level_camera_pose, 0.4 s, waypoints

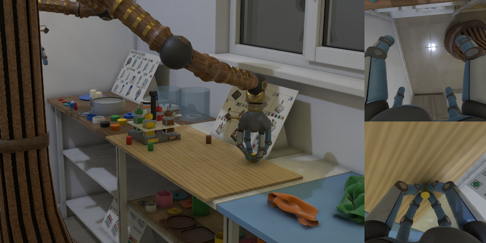R 275 659 2004, 0 100 0, 94 0 33, 19, tips 0 -19 178, 19 0 178, 0 20 178, -20 1 178. L -771 388 2686, 0 100 0, 94 0 -33, 195, tips 0 110 179, 110 0 179, 0 -110 179, -110 0 179. Base. Camera 698, 0 25 97, 100 0 0
R569665751500600500594500533019t500500500i500500500m500500500r500500500 L307597922500600500594500467195t500500500i500500500m500500500r500500500 B500500500

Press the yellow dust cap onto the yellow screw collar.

R569665751500600500594500533004t500507497i489500495m499490495r510499495
